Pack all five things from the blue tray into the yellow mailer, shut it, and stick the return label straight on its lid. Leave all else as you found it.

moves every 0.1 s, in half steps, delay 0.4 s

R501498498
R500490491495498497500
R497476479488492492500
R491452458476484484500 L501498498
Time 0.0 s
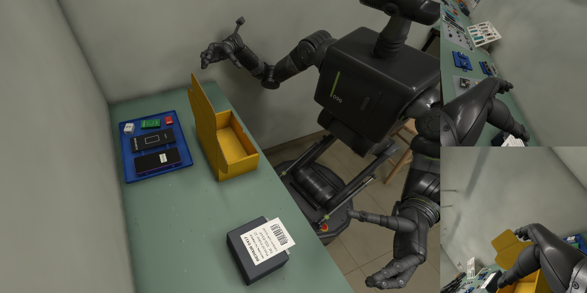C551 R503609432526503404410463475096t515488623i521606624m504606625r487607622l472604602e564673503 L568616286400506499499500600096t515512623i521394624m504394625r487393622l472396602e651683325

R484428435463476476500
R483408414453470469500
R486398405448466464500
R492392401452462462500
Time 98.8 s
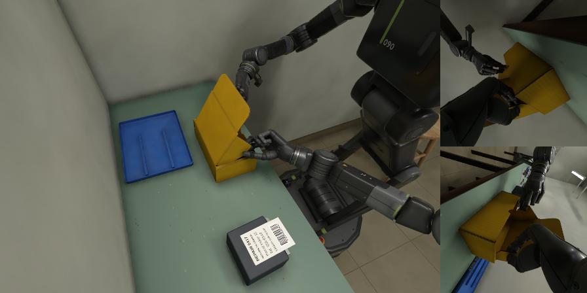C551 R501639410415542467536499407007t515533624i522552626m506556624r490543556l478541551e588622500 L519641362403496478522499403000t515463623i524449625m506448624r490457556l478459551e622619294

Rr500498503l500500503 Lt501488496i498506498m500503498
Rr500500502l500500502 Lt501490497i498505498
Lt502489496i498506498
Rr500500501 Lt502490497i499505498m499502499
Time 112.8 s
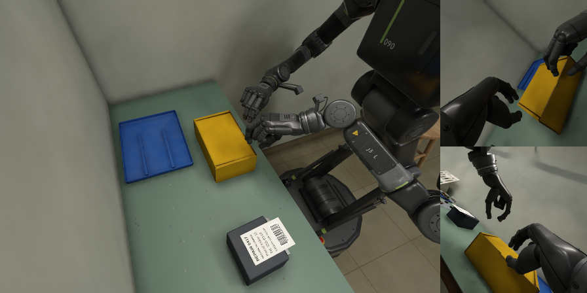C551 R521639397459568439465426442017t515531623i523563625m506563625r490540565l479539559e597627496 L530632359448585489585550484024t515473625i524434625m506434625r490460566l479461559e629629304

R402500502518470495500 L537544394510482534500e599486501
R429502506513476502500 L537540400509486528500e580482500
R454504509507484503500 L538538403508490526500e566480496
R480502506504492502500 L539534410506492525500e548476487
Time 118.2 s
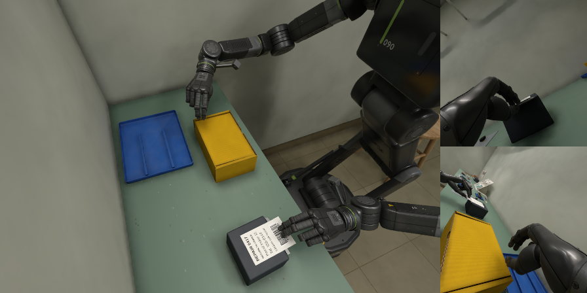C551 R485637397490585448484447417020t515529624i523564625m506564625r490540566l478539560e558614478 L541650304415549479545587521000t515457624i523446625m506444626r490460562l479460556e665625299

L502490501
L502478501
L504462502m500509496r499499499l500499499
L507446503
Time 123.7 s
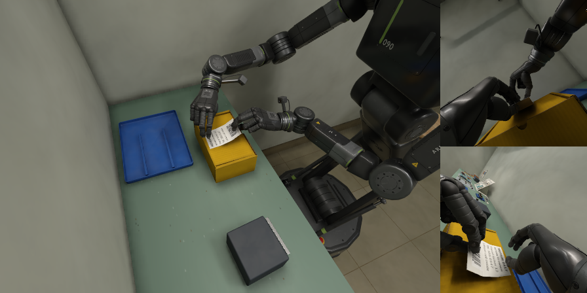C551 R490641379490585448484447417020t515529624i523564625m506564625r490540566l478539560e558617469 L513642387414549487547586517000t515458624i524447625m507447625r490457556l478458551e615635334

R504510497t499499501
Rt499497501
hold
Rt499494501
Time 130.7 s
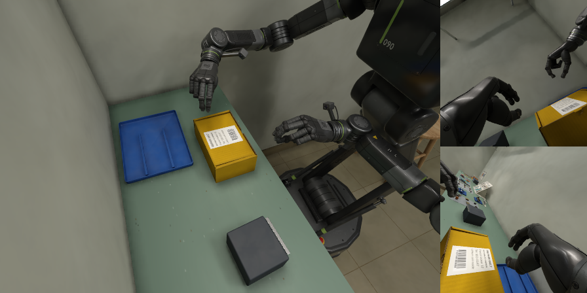C551 R489623394490585448484447417020t514529624i523564625m506564625r490540566l478539560e558610482 L542627363414549487547587517014t515468625i524439625m507439625r490460566l478461560e638631306

hold
hold
L502498501
hold
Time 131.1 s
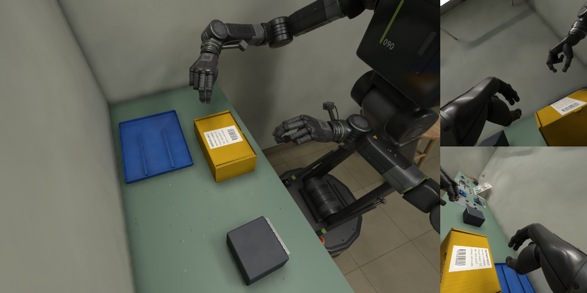C551 R490620398490585448484447417020t514530624i523564625m506564625r490540566l478539560e558609484 L542627363414549487547587517014t515468625i524439625m507439625r490460566l478461560e638632306

hold
hold
hold
hold
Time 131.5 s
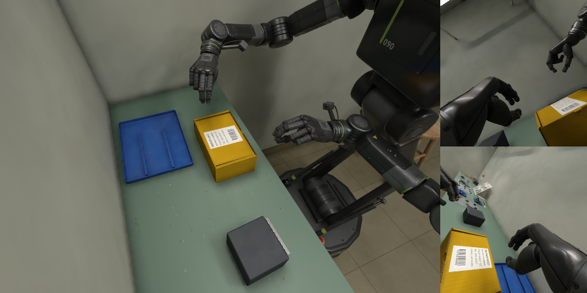C551 R490620397490585448484447417020t514530624i523564625m506564625r490540566l478539560e558609484 L542627363414549487547587517014t515468625i524439625m507439625r490460566l478461560e638632306

hold
hold
hold
hold
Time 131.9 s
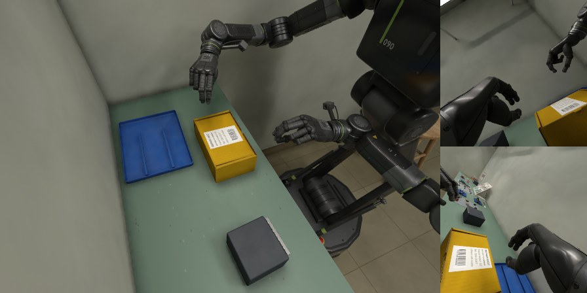C551 R490620397490585448484447417020t514530624i523564625m506564625r490540566l478539560e558609484 L542627363414549487547587517014t515468625i524439625m507439625r490460566l478461560e638632306

done
